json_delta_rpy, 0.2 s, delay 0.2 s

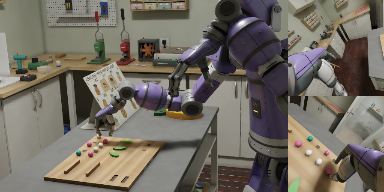R 472 -506 922, 0 0 -100, 85 -53 0, 19, tips 15 23 124, 15 70 125, 6 44 74, -10 40 66. L 427 234 1281, 0 0 -100, -100 0 0, 96, tips 15 12 123, 21 -106 124, 4 -106 125, -13 -107 122. Base. Camera 954 1235 1569, -35 -90 -26, -93 37 -4

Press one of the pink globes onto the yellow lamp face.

{"right": {"position": {"x": 0.2, "y": 0.2, "z": -9.6}}}
